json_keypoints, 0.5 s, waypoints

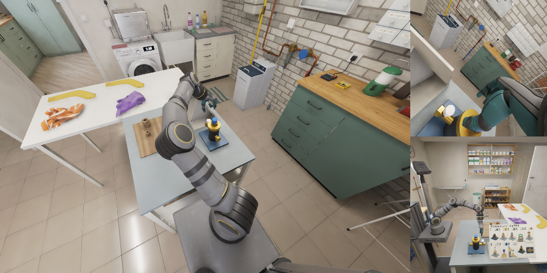R 543 -162 207, 0 0 -100, -2 -100 0, 31, tips 13 9 104, 13 70 106, 5 36 62. Base. Head -26 50. Camera 9 125 694, 58 -28 -77, -44 -90 0
{"arm": {"points": [542.6, -162.3, 326.8, 543.8, -136.5, 206.8, 542.5, -187.6, 206.7], "thumb": [12.6, 9.3, 104.2], "index": [13.0, 69.8, 105.5], "middle": [5.4, 36.3, 62.0]}, "base": [0.0, 0.0, 0.000], "head": [-0.454, 0.872]}

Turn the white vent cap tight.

{"arm": {"points": [496.0, -148.0, 354.4, 491.1, -118.5, 234.4, 501.4, -177.3, 234.4], "thumb": [12.5, 2.1, 104.2], "index": [13.0, 75.6, 105.5], "middle": [5.4, 36.5, 61.7]}, "head": [-0.452, 0.872]}
